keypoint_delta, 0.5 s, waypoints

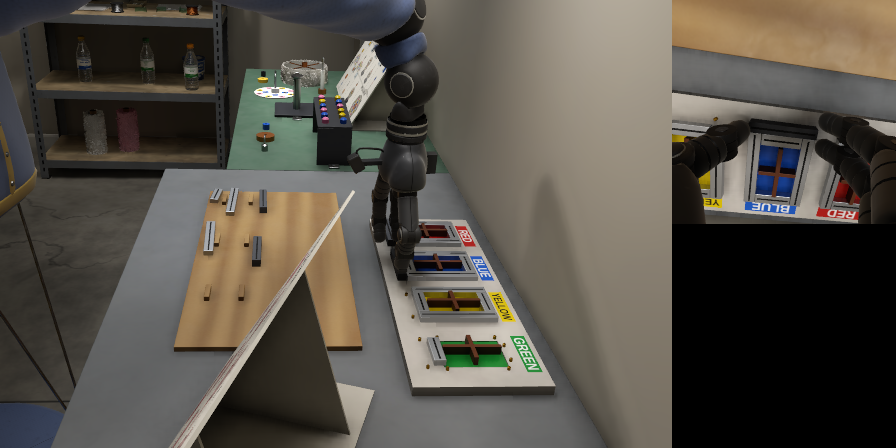R 117 503 980, 0 100 2, -15 -2 99, 69, tips 0 -47 177, 15 45 178, -15 45 178. Base. Camera 561, 2 43 90, 100 -4 0

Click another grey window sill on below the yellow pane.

R311496531498501495498500505t500500500i500501500m500501500 B500500500
